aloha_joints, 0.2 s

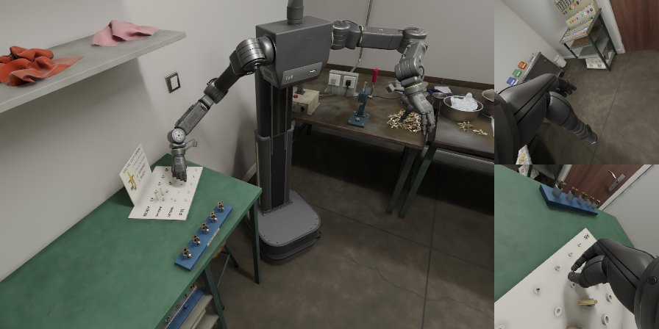R joints -48 13 57 85 82 -47 -60, 62 -576 44, 0 0 -100, 94 -35 0, 0, tips 13 32 104, 13 48 105, 5 37 60, -8 34 53, -17 33 48. L joints 80 60 -87 118 50 -69 64, 523 221 316, 0 0 -100, -100 0 0, 81, tips 13 10 103, 18 -89 104, 3 -90 105, -11 -90 102, -24 -88 86. Torso joints 930. Base. Camera 1047 -675 880, -71 30 -64, 44 90 -6
[1.394, 1.054, -1.519, 2.053, 0.873, -1.198, 1.125, 1.00, 0.013, 0.010, 0.103, 0.018, -0.089, 0.104, 0.003, -0.090, 0.105, -0.011, -0.090, 0.102, -0.024, -0.088, 0.086, -0.845, 0.231, 1.003, 1.488, 1.434, -0.815, -1.046, 0.00, 0.013, 0.032, 0.104, 0.013, 0.048, 0.105, 0.005, 0.037, 0.060, -0.008, 0.034, 0.053, -0.017, 0.033, 0.048, 0.930, 0.000, 0.000, 0.000]

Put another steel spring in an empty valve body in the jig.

[1.394, 1.053, -1.519, 2.052, 0.874, -1.198, 1.125, 1.00, 0.013, 0.010, 0.103, 0.018, -0.089, 0.104, 0.003, -0.090, 0.105, -0.011, -0.090, 0.102, -0.024, -0.088, 0.086, -0.841, 0.301, 0.975, 1.597, 1.312, -0.823, -0.813, 0.00, 0.013, 0.033, 0.103, 0.013, 0.047, 0.105, 0.005, 0.037, 0.059, -0.008, 0.035, 0.053, -0.017, 0.033, 0.048, 0.930, 0.000, 0.000, 0.000]
